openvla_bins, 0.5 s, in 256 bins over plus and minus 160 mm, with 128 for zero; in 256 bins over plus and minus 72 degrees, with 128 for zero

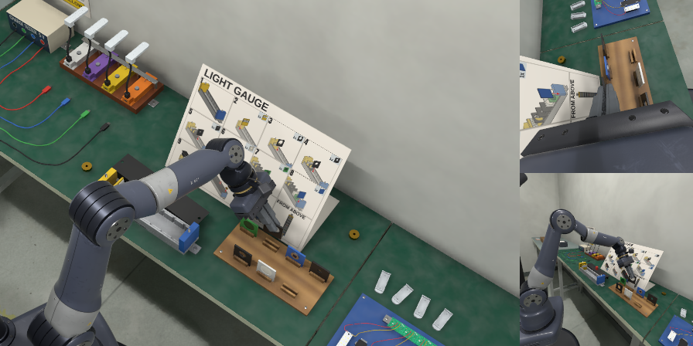R 31 121 1680, 48 73 49, -48 69 -54, 4. Base. Camera 1536, 9 -58 -81

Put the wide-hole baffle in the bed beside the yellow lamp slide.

67 99 119 131 108 99 0 128 128 128
